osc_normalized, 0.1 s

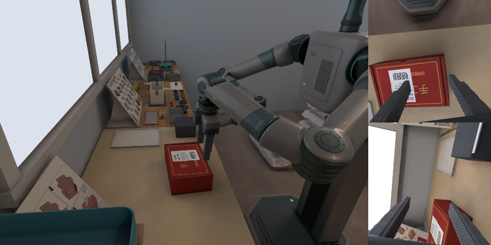R 540 -121 165, 97 9 -24, -24 -2 -97, 80. L 616 166 187, 2 -17 -99, -9 98 -17, 80. Base. Camera 753 860 644, -8 -89 -45, -100 9 1

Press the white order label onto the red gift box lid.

[-0.001, -0.026, 0.020, 0.000, 0.000, 0.000, -0.25, -0.013, 0.090, 0.049, -0.038, 0.008, 0.003, -0.25, 0.000, 0.000, 0.000]
